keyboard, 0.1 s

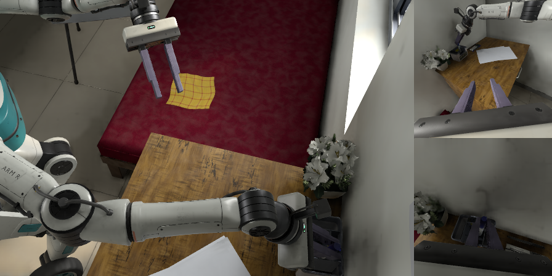R 250 780 260, 67 74 1, -8 9 -99, 17. L -98 710 629, 29 58 -76, -92 -5 -39, 44. Camera 908, -1 82 57, 100 1 0

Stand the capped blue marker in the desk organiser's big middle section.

R> f1 x17
